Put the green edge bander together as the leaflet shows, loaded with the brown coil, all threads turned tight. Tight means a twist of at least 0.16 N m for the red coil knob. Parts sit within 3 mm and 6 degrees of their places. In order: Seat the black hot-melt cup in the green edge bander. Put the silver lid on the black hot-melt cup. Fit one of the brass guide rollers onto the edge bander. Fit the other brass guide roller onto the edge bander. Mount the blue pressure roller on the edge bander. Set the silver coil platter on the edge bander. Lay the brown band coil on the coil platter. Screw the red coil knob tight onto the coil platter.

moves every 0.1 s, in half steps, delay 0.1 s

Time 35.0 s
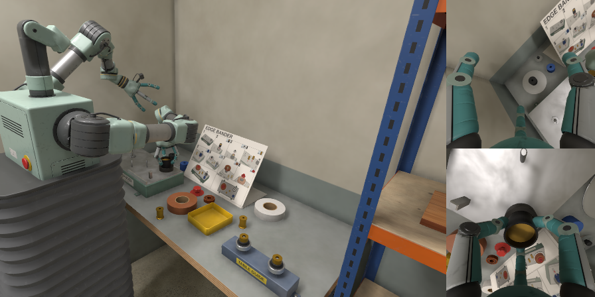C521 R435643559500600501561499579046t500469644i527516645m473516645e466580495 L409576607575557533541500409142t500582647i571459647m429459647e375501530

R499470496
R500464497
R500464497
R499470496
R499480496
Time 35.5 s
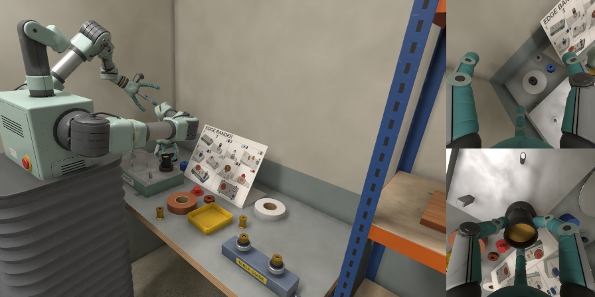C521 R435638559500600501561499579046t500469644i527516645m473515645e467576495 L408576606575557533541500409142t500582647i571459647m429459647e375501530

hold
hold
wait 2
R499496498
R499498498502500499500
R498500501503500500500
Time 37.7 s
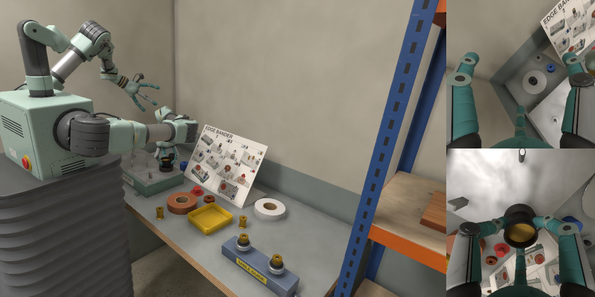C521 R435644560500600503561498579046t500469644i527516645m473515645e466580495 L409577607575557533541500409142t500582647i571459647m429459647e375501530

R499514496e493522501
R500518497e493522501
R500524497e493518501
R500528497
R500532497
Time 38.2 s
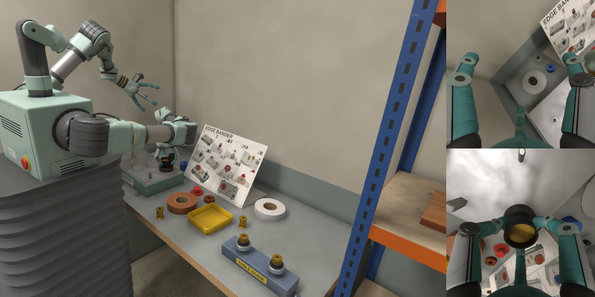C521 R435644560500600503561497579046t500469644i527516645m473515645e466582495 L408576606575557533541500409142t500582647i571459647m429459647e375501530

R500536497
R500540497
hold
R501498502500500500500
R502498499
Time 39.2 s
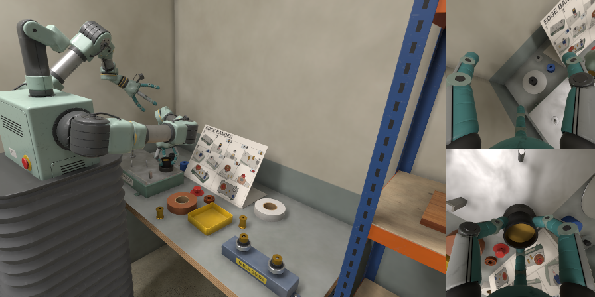C521 R435644560500600503561498579046t500469644i527516645m473515645e466581495 L409576606575557533541500409142t500582647i571459647m429459647e375501530

R499496496
R501494494
R501490494
hold
R499492496500500500500
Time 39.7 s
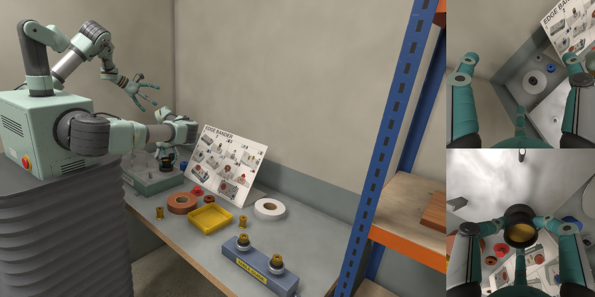C521 R435644560500600503561498579046t500469644i527516645m473515645e467581494 L409577607575557533541500409142t500582647i571459647m429459647e375501530

hold
R497496497
hold
hold
R500488497
R500480497
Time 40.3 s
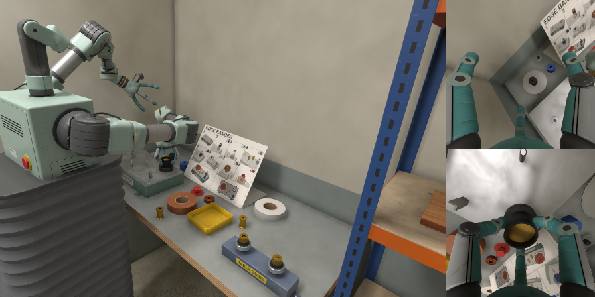C521 R435643559500600503561498579046t500469644i527516645m473515645e466580494 L409577607575557533541500409142t500582647i571459647m429459647e375501530

R500468497
R499464496
R497464497
R499472498
R500480497
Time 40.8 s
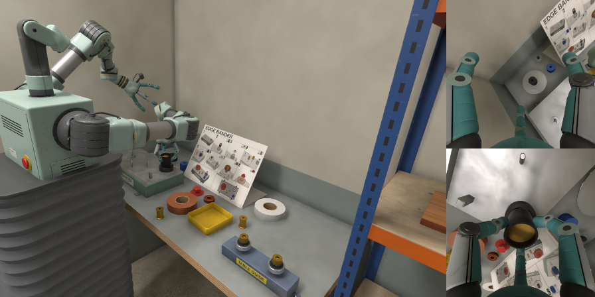C521 R435637559500600503561498579046t500469644i527516645m473515645e467576495 L409576606575557533541500409142t500582647i571459647m429459647e375501530

R500488497
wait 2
R499498498
R499500498
R499506498
R497508497
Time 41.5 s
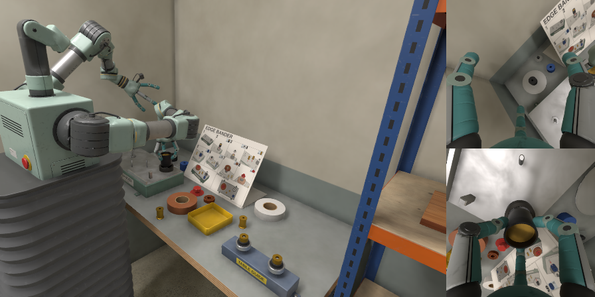C521 R435637559500600503561498579046t500469644i527516645m473515645e467576495 L409577607575557533541500409142t500582647i571459647m429459647e375501530

R499510496
R499510496
R500510497
R500510497
R499510498
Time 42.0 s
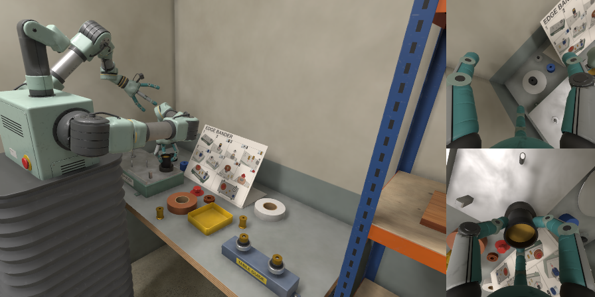C521 R435640559500600503561498579046t500469644i527516645m473515645e467578495 L409576607575557533541500409142t500582647i571459647m429459647e375501530

R497512497
R499512498
R500510497
R500510497
R500510497
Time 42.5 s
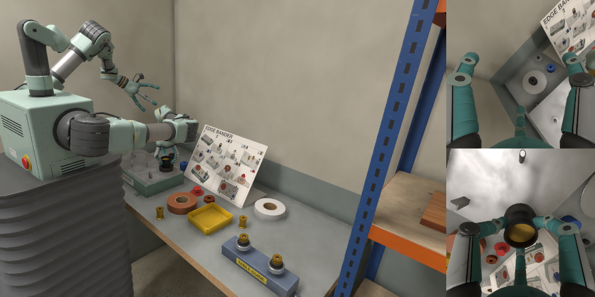C521 R435643559500600503561498579046t500469644i527516645m473515645e466580495 L409577607575557533541500409142t500582647i571459647m429459647e375501530

R500510497
R500510497
R499512496e494518499
R499516496
R499520496
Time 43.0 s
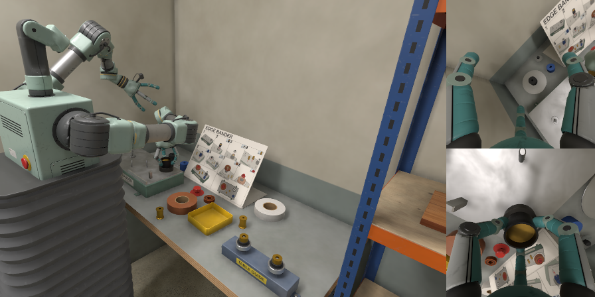C521 R435644560500600503561497579046t500469644i527516645m473515645e466581494 L408576606575557533541500409142t500582647i571459647m429459647e375501530

R499524496
R499528496
R499534496
R499538496
R500542497
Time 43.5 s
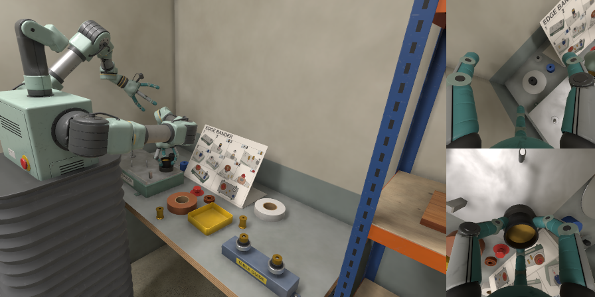C521 R435644560500600504561497579046t500470644i526516645m473516644e466582495 L408576606575557533541500409142t500582647i571459647m429459647e375501530

R502546496
R502550496
hold
hold
R499538496
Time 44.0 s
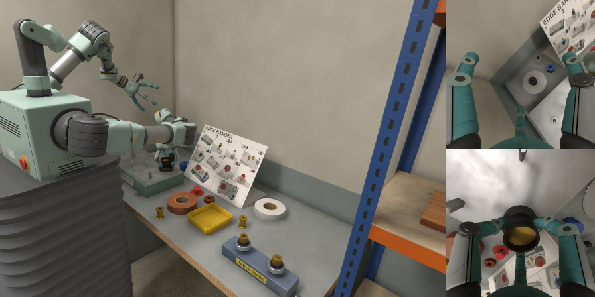C521 R435646560500600504561497579045t500469644i525518644m473515644e465583495 L409576606575557533541500409142t500582647i571459647m429459647e375502531

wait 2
R499532496
R499526496
R499518496
R499512496
R499506496
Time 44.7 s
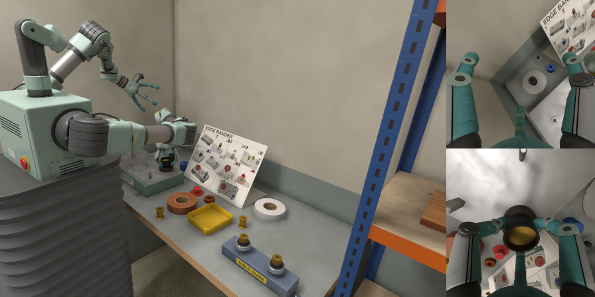C521 R435646560500600503560497580045t500469644i525518645m473515644e466582495 L409576606575557533541500409142t500582647i571459647m429459647e375502531

R499500496
hold
R499500496
hold
hold
R499496496
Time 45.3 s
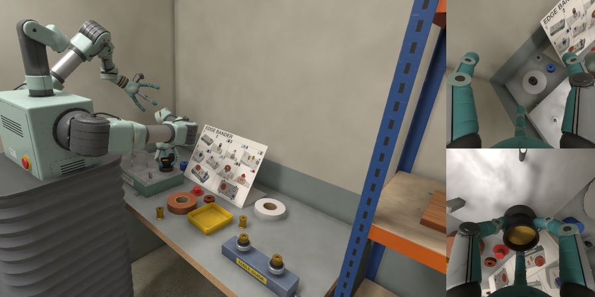C521 R435645560500600503561498579045t500469644i525518645m473515644e466582494 L408576606575557533541500409142t500582647i571459647m429459647e375501530

R499492496
R499490496
hold
hold
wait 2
R499492496
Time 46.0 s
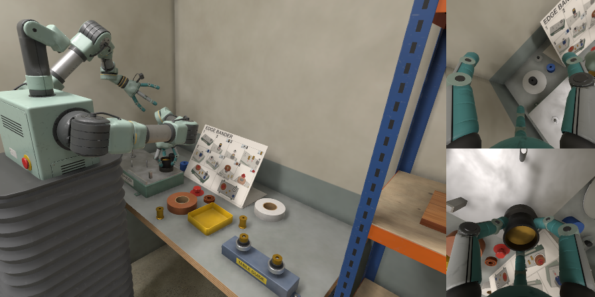C521 R435645559500600503561498579046t500469644i525518645m473515644e466581494 L409576606575557533541500409142t500582647i571459647m429459647e375501530

R500486497
R500478497
R499472498
R497468497
R497470497
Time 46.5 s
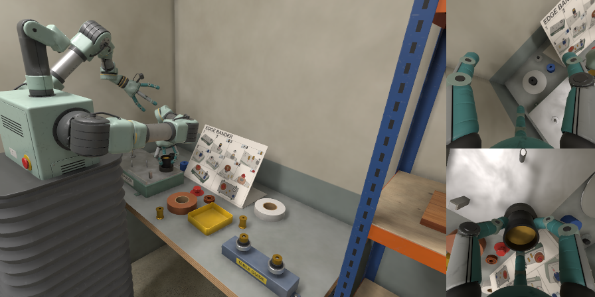C521 R435641559500600503561498579046t500469644i525518645m473515644e467579495 L409576606575557533541500409142t500582647i571459647m429459647e375501530

R499474496
R500482497
R500490497
R500498497
R499504498
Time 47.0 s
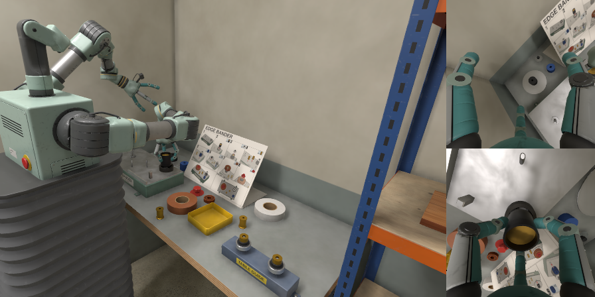C521 R435638559500600503561498579046t500469644i525518645m473515644e467577495 L409576606575557533541500409142t500582647i571459647m429459647e375501530

R497508497
R497512497e494520499
R499514496
R500516497
R500516497
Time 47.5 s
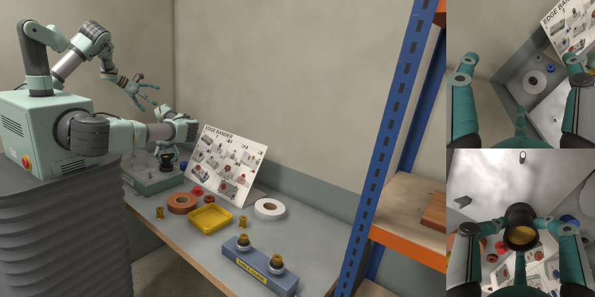C521 R435641559500600503561498579046t500469644i525518645m473515644e467580494 L409577606575557533541500409142t500582647i571459647m429459647e375501530

R500516497
R500516497
R500516497
R500516497
R500514497
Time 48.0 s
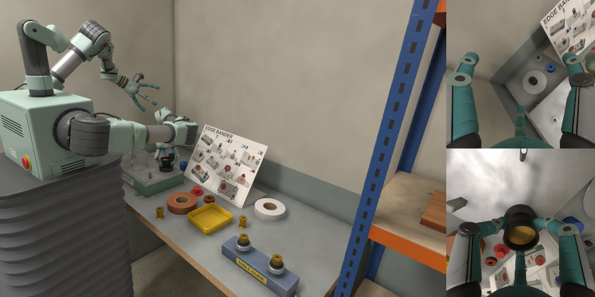C521 R435645559500600503561498579046t500469644i525518645m473514644e466582494 L408576607575557533541500409142t500582647i571459647m429459647e375501530

R500514497
R500520497
R500526497
hold
hold
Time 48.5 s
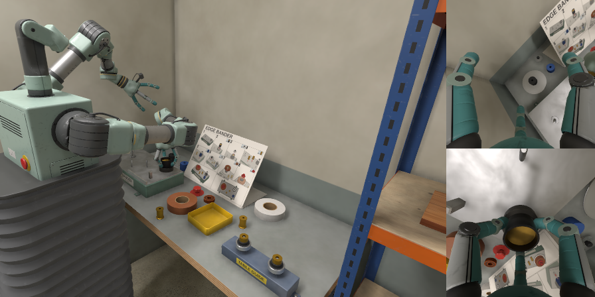C521 R435646559500600504561497579045t500469644i525518645m473514644e466583494 L408576606575557533541500409142t500582647i571459647m429459647e375501530

hold
R500520497
R500516497
R500510497
R500506497
R500500497
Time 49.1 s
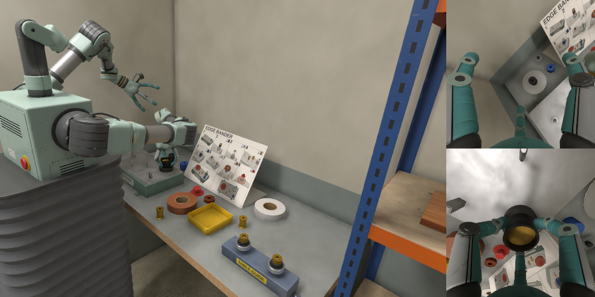C521 R435646559500600503561498579045t500469644i525518645m473514644e466582494 L409576606575557533541500409142t500582647i571459647m429459647e375502530

R499496496
hold
hold
hold
R500494497
hold
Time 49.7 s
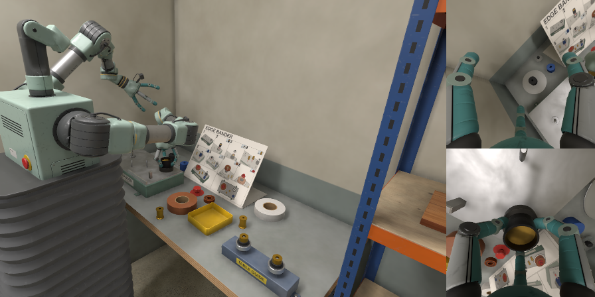C521 R435645559500600503561498579046t500469644i525518645m473514644e466582494 L408577607575557533541500409142t500582647i571459647m429459647e375501530

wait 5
R499494496
hold
R500494497
hold
hold
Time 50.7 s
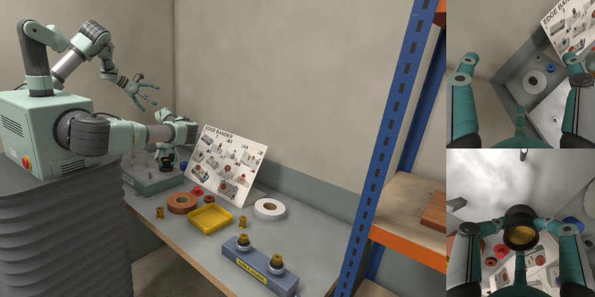C521 R435645559500600503561498579046t500469644i525518645m473514644e466581494 L409576606575557533541500409142t500582647i571459647m429459647e375501530

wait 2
R497498497t500520492i476484488m525486488
R497500497t500501500i499500500m501500500
Rt500499500i501500500m499500500
R500496497t500498500i502501500m498501500
R500488497t500497500i502501500m498501500
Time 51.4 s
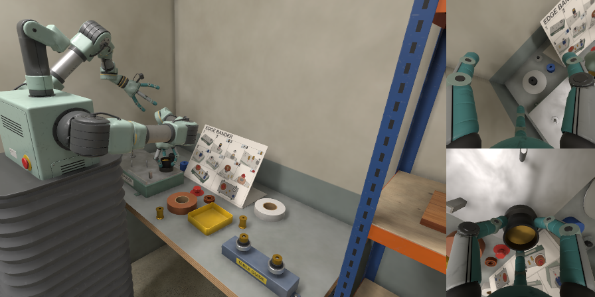C521 R435645559500600503561498579051t500466645i527520646m470516645e466582494 L408576606575557533541500409142t500582647i571459647m429459647e375501530

R500478497497500500500t500495500i505502500m496503500
R499462498t500493501i507501501m495504501
R496454498496500498500t500496501
R496454498497500500500t500498501
R497462497497500500500t500499501
